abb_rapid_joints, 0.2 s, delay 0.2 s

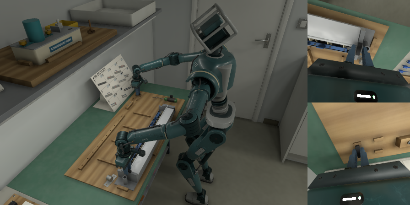R joints 73 8 -83 46 -105 82 -141, 593 -82 852, 1 0 -100, 0 100 0, 11. L joints 79 97 -95 78 95 -75 -19, 301 653 911, 0 0 -100, 0 100 0, 21. Torso joints 418. Base. Camera -116 1262 1828, 32 -75 -58, -93 -37 -3
T_ROB_R: MoveAbsJ [73.4,7.9,-83.0,46.4,-105.4,81.6,-141.3], vmax, fine, tool0;
T_ROB_R: g_MoveTo 10.8;
T_ROB_L: MoveAbsJ [79.2,96.7,-94.7,78.0,94.8,-75.3,-19.5], vmax, fine, tool0;
T_ROB_L: g_MoveTo 20.8;
Set_torso [417.6];
Set_base [0.0,0.0,0.0];

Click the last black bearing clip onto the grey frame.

T_ROB_R: MoveAbsJ [75.0,8.8,-82.5,48.6,-104.7,83.6,-140.2], vmax, fine, tool0;
T_ROB_R: g_MoveTo 0.0;
T_ROB_L: MoveAbsJ [79.6,95.6,-91.8,76.3,94.2,-78.5,-4.1], vmax, fine, tool0;
T_ROB_L: g_MoveTo 45.7;
Set_base [0.1,-0.2,0.0];
